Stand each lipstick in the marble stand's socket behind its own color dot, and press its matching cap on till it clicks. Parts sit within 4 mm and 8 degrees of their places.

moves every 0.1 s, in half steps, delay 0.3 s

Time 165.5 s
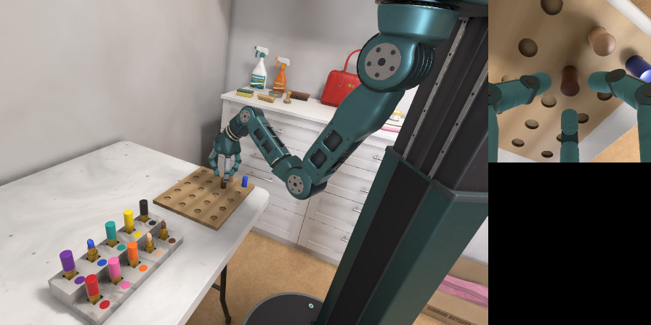C527 R496622456500600500593500463041t500471652i525515652m475514653e551588402

R500506500t500504500i496498500m504497500
Rt500504500i496498500m504498500
Rt500504500i496498500m504498500
Rt500504500i496498500m504498500
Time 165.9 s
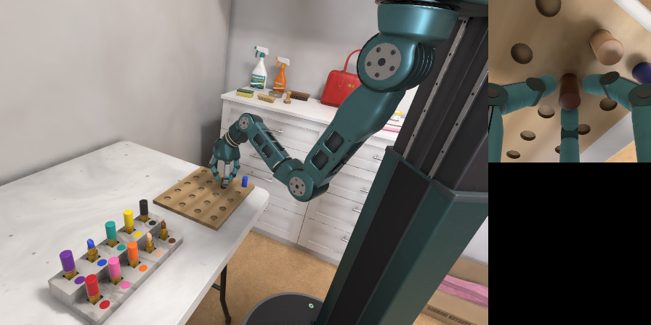C527 R496627456500600500593500463028t500477652i520512652m482510652e553589401

Rt500504500i496498500m504498500
Rt500499500i499499500m499500500
R500498500t500509496i488493494m512493493
R499484498t500519490i477487485m524486484
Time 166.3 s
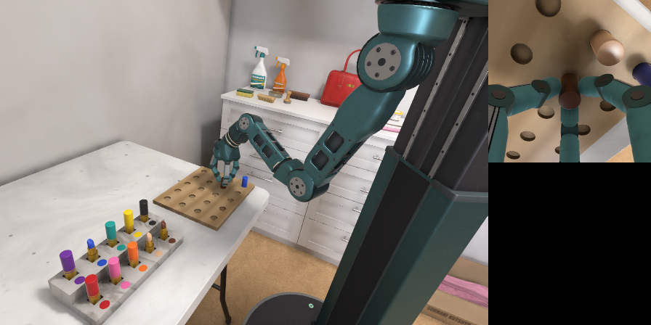C527 R496627456500600500593500463019t500482652i516509652m486508653e553589401

R495468493500498500500t500522488i474485481m527485481
R486460473500492500500
R473460448500486500500m525486482
R464464428500480500500
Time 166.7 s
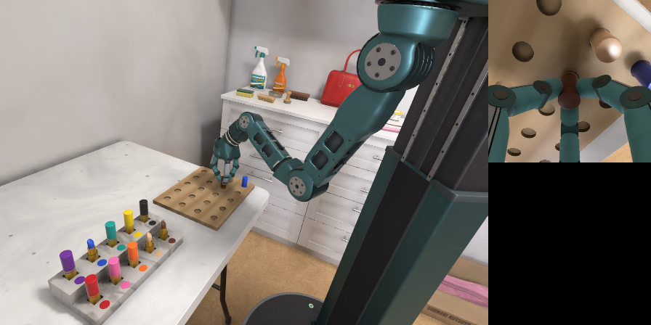C527 R496625456500600500593500463014t500483652i514508652m488507651e552589401

R458470415500478500500
R457476411500476500500t500522487i474485481m526485480
R457478411500476500500
R456480409498476501500t500524485i471483478m529483477
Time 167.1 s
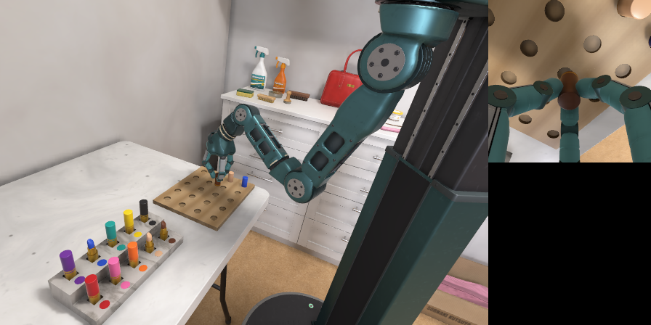C527 R491618446500600500596500472014t500484652i514508651m488507651e550589399

R454480410498476501500t500524486
R454478410499476498500
R454478410499476498500t500523486
R454478410498476501500
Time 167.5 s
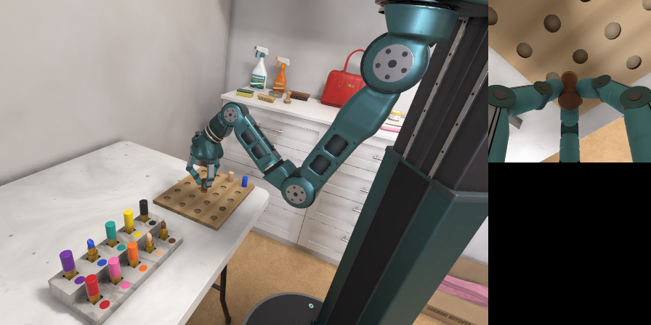C527 R480612424500600501600500492014t500484651i514508651m488507651e547589394

R457480411498476501500
R458482412498476501500
R458486415498478501500
R463494426498482501500
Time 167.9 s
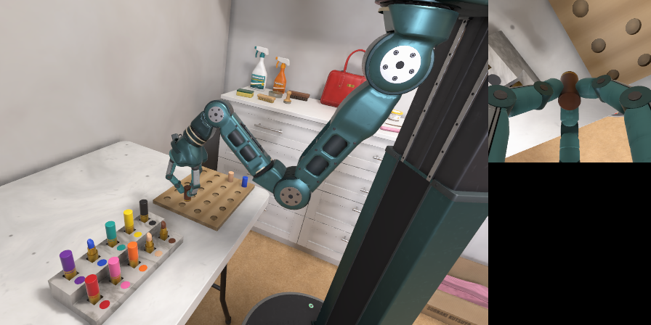C527 R472608407500600501600500508014t500484651i514508651m488507651e541588390

R471506442500484500500
R482514464500490500500
R491518484
R498514497
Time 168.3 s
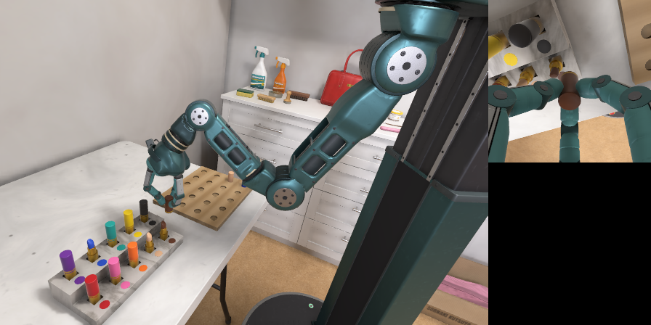C527 R462606388500600501597500525014t500484651i514508651m488507651e534585385

R500504500498500501500
hold
R501500502
hold
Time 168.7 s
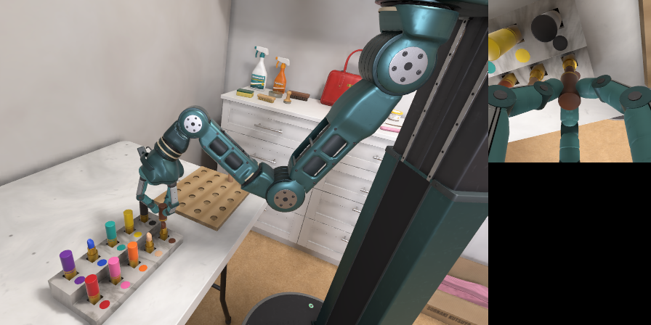C527 R460609384500600501596500528014t500484651i514508651m488507651e533585383

hold
R502504499
R502510499
R502518499
R500524500
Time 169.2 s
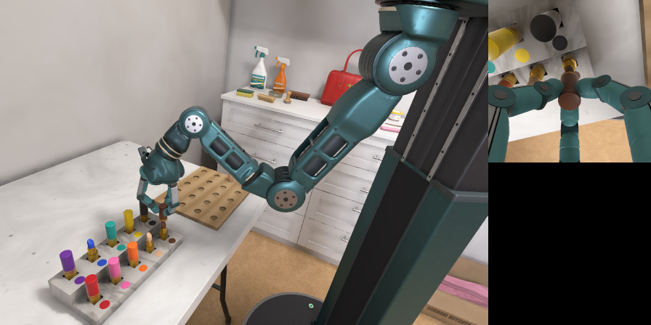C527 R460609384500600500596500528014t500484651i514508651m488507651e534585384

R500528500
R500528500
R500528500
R500526500
